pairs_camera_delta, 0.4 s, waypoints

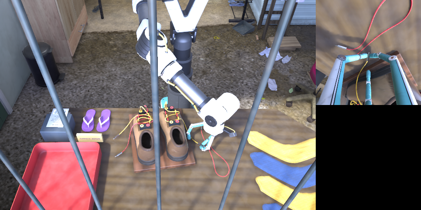R 193 176 1233, -18 59 78, -86 30 -42, 39, tips 0 -9 199, 7 5 199, -52 30 200. Base. Camera 1835, -2 -69 -72

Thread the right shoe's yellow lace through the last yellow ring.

position x=+0 y=+4 z=+4 rotation rx=-0.4 ry=+0.2 rz=-0.2 grip=-13 thumb thumb_x=+0 thumb_y=+1 thumb_z=+1 index index_x=+2 index_y=-1 index_z=+2 middle middle_x=+0 middle_y=+1 middle_z=+0 | base forward=+0 left=+0 turn_left=+0.0
